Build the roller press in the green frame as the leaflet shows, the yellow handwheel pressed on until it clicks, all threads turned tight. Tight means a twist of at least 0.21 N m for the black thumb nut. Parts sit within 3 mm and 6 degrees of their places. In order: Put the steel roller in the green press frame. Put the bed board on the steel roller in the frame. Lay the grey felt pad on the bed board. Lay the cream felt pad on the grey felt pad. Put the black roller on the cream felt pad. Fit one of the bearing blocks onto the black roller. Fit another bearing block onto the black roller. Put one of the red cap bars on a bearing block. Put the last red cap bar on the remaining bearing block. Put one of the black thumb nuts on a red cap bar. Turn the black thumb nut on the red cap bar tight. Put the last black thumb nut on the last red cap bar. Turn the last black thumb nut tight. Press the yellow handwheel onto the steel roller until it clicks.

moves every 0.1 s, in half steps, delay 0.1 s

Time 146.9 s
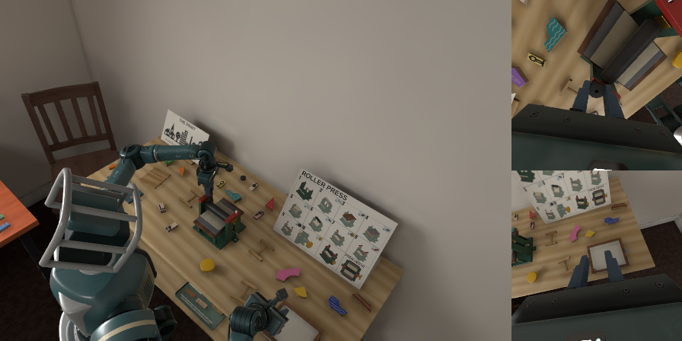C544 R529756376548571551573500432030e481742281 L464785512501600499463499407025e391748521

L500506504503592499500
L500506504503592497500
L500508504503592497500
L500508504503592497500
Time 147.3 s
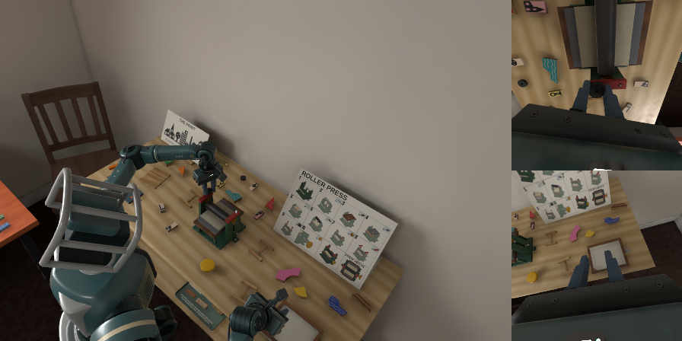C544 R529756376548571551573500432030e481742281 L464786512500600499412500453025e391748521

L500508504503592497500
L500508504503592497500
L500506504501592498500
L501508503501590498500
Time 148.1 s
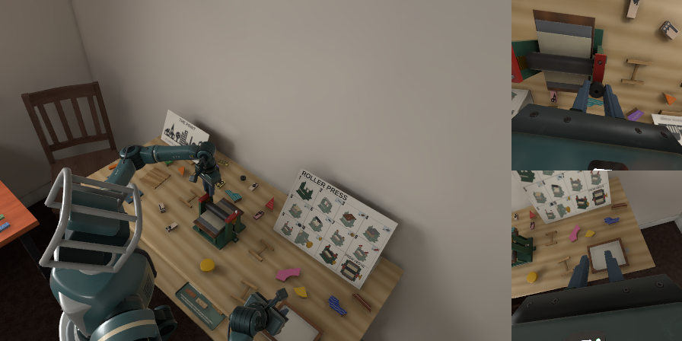C544 R529756376548571551573500432030e481742281 L464786512500600500440501580025e391749521

L501506503501558498500
hold
hold
L501506503501500498500
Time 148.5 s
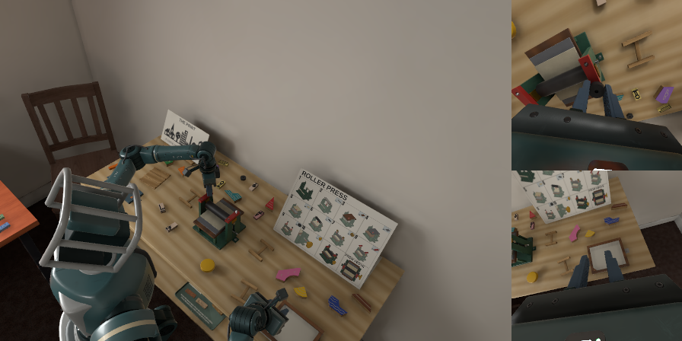C544 R529756376548571551573500432030e481742281 L464786512500600499479501598025e391749521

hold
L500500500500500500500
hold
L500500500500498500511
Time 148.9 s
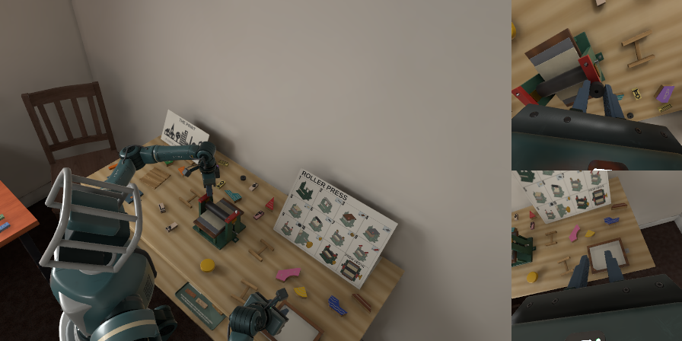C544 R529756376548571551573500432030e481742281 L464786512500600499479501598025e391749521

hold
hold
hold
L501500498500496500500
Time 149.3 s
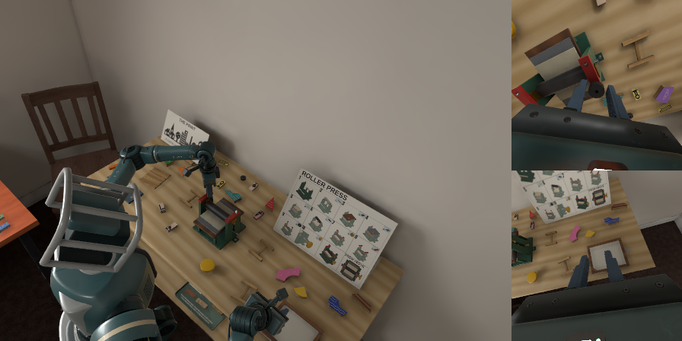C544 R529756376548571551573500432030e481742281 L464786512500600499479501598036e391749521

L502498501500458500500
L501498503501416503500
L499500502499396502500
L500500500500392500500
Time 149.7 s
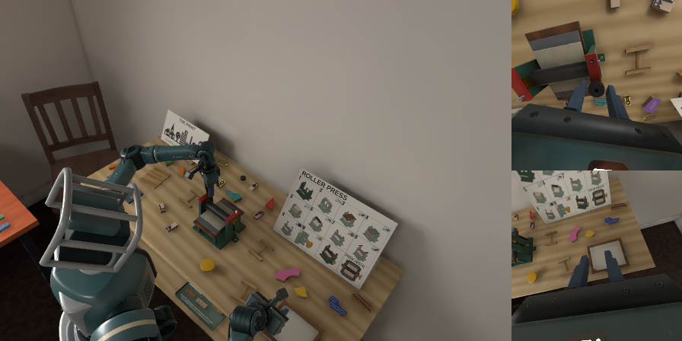C544 R529756376548571551573500432030e481742281 L464785512500600500449500586036e392749521

L500500500500392500500
L500500500499392502500
L500500500499392502500
L500500500500392500500
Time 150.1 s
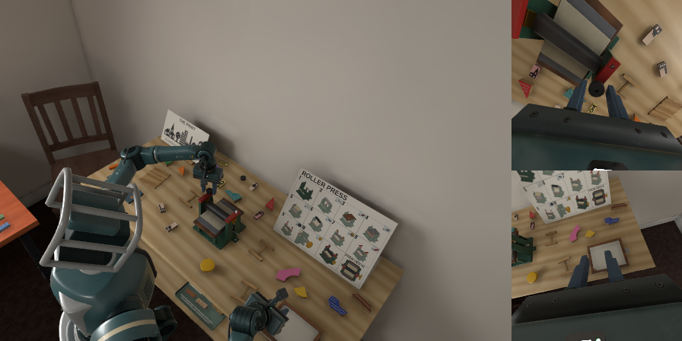C544 R529756376548571551573500432030e481742281 L464785512500600500402500520036e392749521

L501500498500392500500
L500500500498392499500
L500500500498390499500e496498500
L500500500499390502500
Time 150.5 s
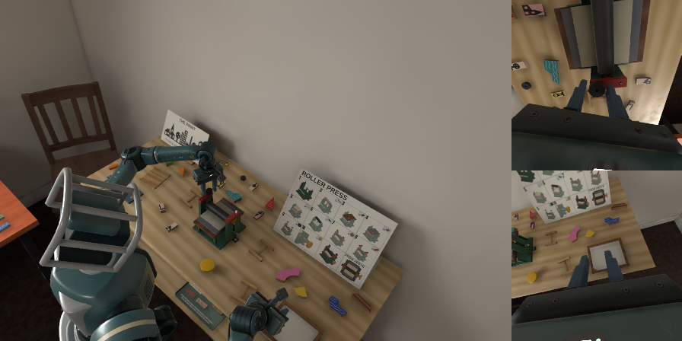C544 R529756376548571551573500432030e481742281 L464785512500600500419500442036e392750521

L500500500499390502500
L500502500500392500500
L500500500500392500500
L500500500500392500500
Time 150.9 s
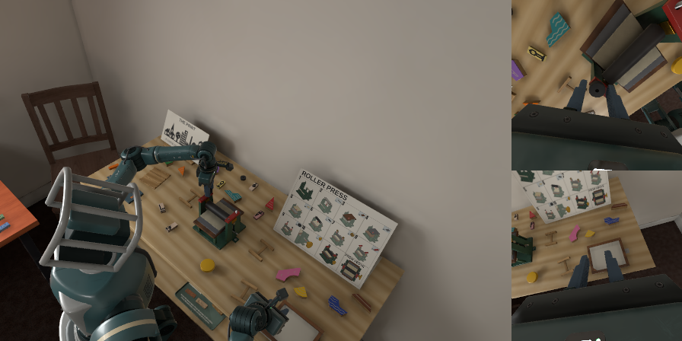C544 R529756376548571551573500432030e481741281 L464785512500600500489500401036e392750521

L500500500499392502500
L500500500499392502500e502494501
L500500500500392500500
L500500500500392500500
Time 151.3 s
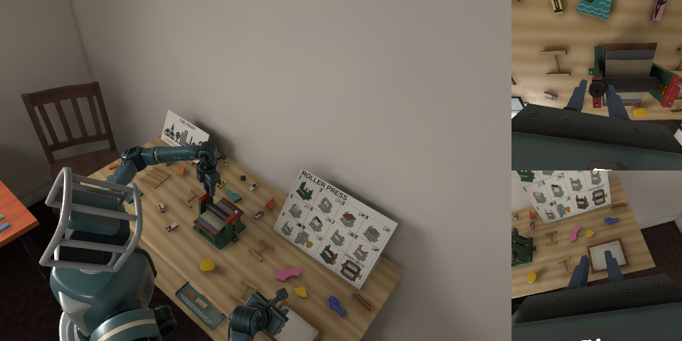C544 R529756376548571551573500432030e481742281 L464785512500600500566500425036e392750521

L500500500498390499500
L500500500498396499486
L500500500499434502500
L500500500499476502500
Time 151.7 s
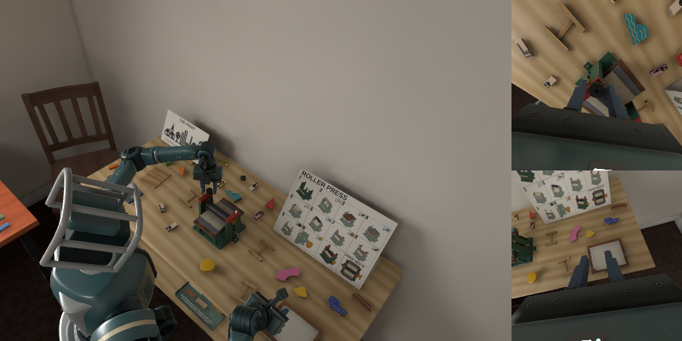C544 R529756376548571551573500432030e481742281 L464785512501600500600499496035e392750521

L500500500500496500500
L500500500500504500500
L500500500500542500500
L500500500501586498500
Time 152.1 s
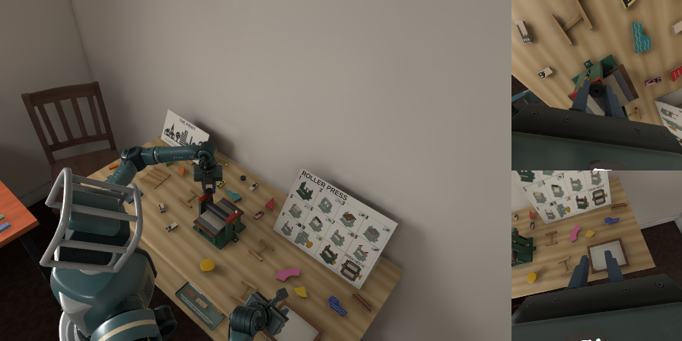C544 R529756376548571551573500432030e481742281 L464785512500600500600500506026e392750521

L500500500501606498500
L500500500501610498500
L500500500501610498500
L500500500501610498500
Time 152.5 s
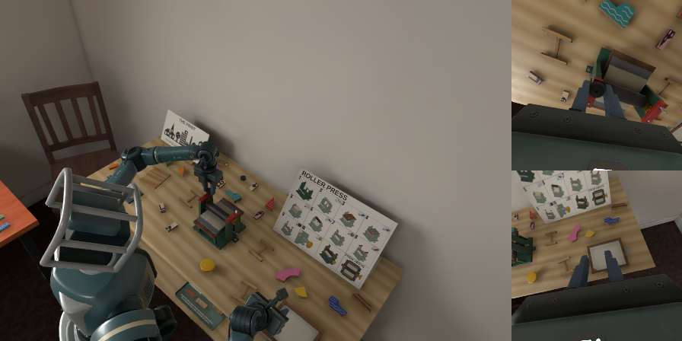C544 R529756376548571551573500432030e481742281 L464785512500600500578500437026e392750521

L500500500501610498500
L500500500500610500500
L500500500502610501500e497490501
L499500502501610498500
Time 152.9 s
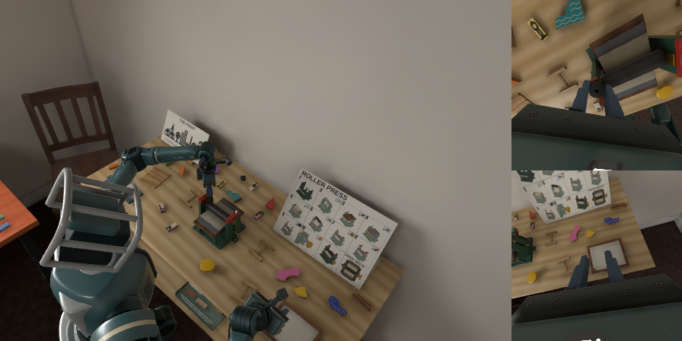C544 R529756376548571551573500432030e481742281 L464785512500600500505500400026e392750521

L499500502501612498500
L499500502503610499500
L499500502503610499500
L499500502501610498500
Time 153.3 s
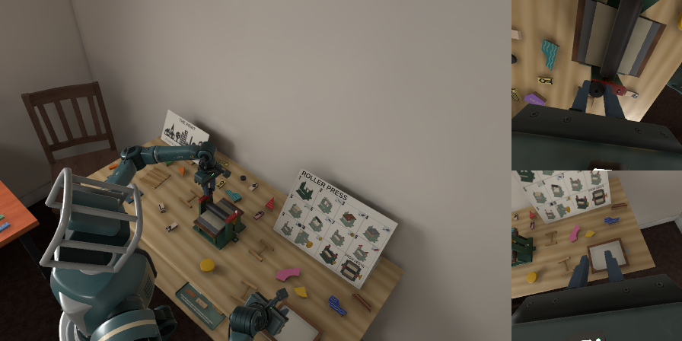C544 R529756376548571551573500432030e481742281 L464785512500600500429500430026e392749521

L499500502501608498500
L499500502503610499500
L499500502503610499500
L499500502500610500500
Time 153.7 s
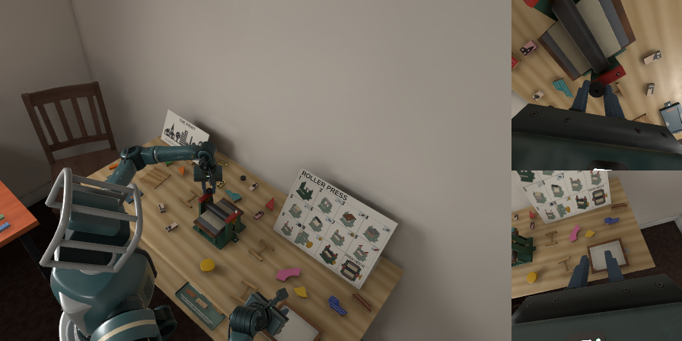C544 R529756376548571551573500432030e481742281 L464785512500600500400500506026e392749521

L499498502500610500500
L501498503501610498500
L501498503501610498500e497490501
L502498501501606498500
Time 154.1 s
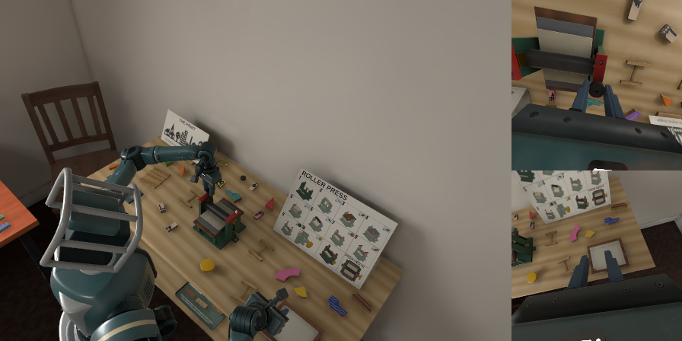C544 R529756376548571551573500432030e481742281 L464785512500600500438500578026e392750521

L502498501501568498500
L502498501501526498500
hold
hold
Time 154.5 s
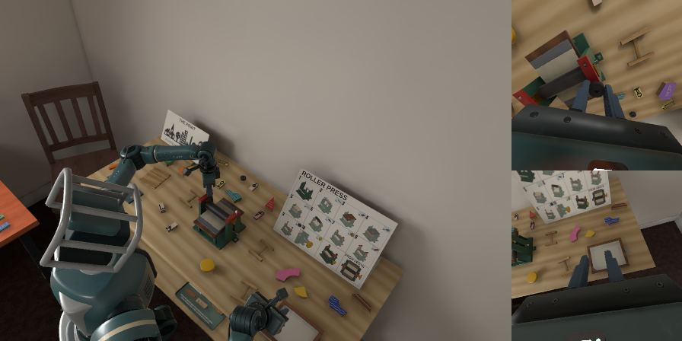C544 R529756376548571551573500432030e481742281 L464786512500600500485500599026e391748521

L502498501500498500510
hold
hold
hold
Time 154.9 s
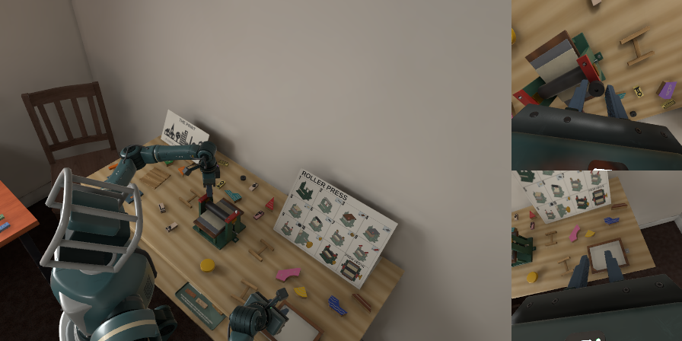C544 R529756376548571551573500432030e481742281 L464785512500600500485500599036e392748521

L498500499500494500500
L498500499500458500500
L500500500500416500500
L500500500499394502500
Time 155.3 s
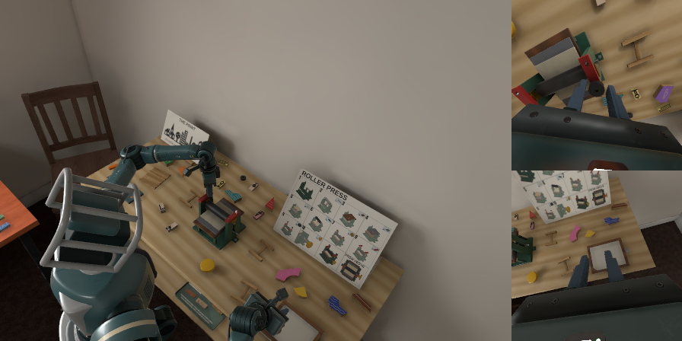C544 R529756376548571551573500432030e481742281 L464785512500600500471500596036e391748521

L500500500499390502500
L500500500500390500500
L500500500500390500500
L500500500500390500500
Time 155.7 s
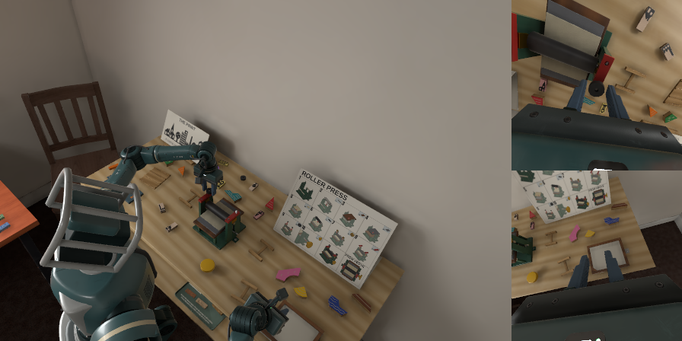C544 R529756376548571551573500432030e481742281 L464785512500600500410500544036e392749521

L502500501500390500500
L500500500498390499500
L500500500497390501500
L500500500499390502500
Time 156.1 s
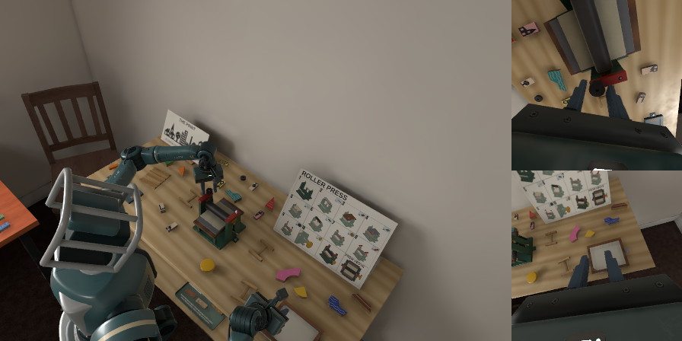C544 R529756376548571551573500432030e481742281 L464785512500600500407500463036e392750521

L500500500500390500500
L500500500500390500500e496498500
L500500500499390502500
L501500498499390502500
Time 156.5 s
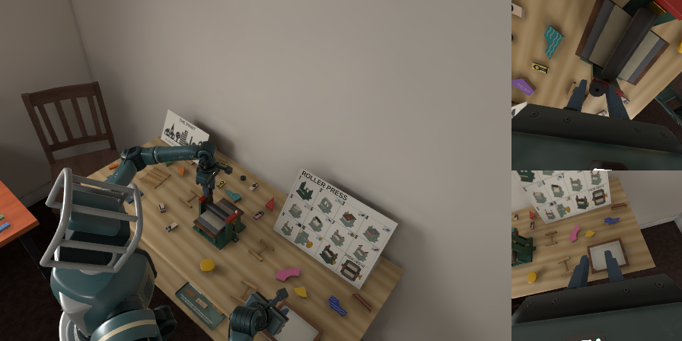C544 R529756376548571551573500432030e481742281 L464785512500600500466500406036e392750521

L501500498500390500500
L500500500500390500500
L499500502500390500500
L500500500500390500500
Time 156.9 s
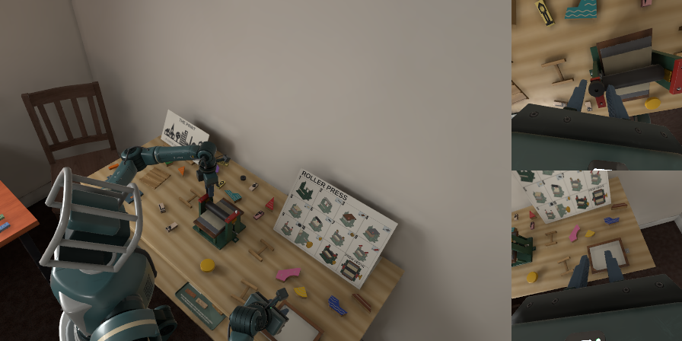C544 R529756376548571551573500432030e481742281 L464785512500600500548500412036e392750521

L500500500499390502500e497494501
L500500500497390501500
L500500500500394500486
L500500500500432500500
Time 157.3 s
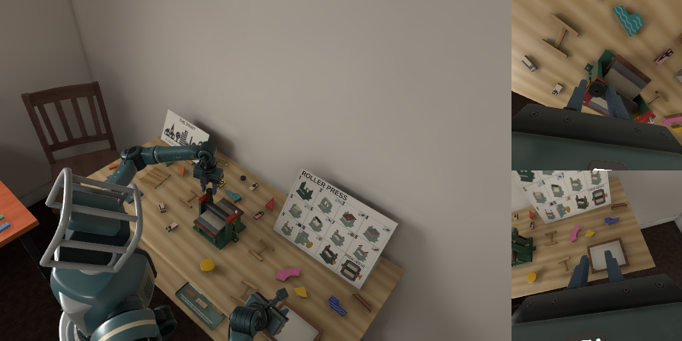C544 R529756376548571551573500432030e481742281 L464785512500600500597500477036e392750521

hold
L500500500500496500500
L500500500500504500500
L500500500500542500500
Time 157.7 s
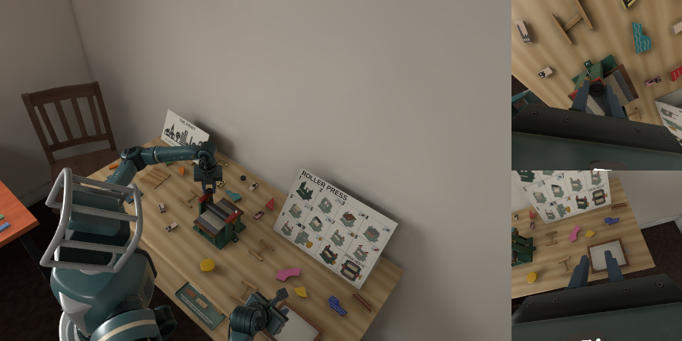C544 R529756376548571551573500432030e481742281 L464785512500600500600500507027e392750521

L500500500500586500500
L500500500500606500500
L500500500501610498500
L500500500501612498500
